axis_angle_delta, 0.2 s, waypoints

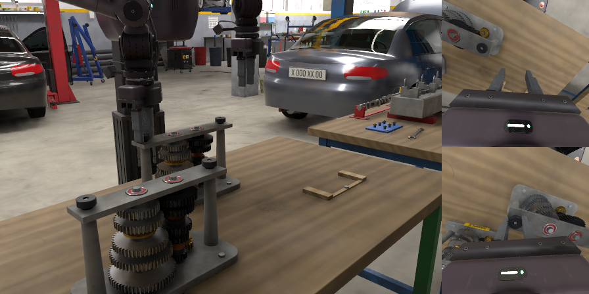R 405 -179 192, 0 0 -100, -57 82 0, 27. L 329 170 282, 0 -1 -100, -50 87 -1, 44. Base. Camera 1292 -512 439, -82 50 -29, 53 85 -1

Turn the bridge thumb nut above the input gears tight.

right position: 0.0 0.1 0.0; rotation: 0.04 0.07 -1.00 1.2; gripper: 0.0
left position: -0.6 2.5 1.0; rotation: 0.99 0.11 0.02 0.6
base: 0.0 0.0 0.0
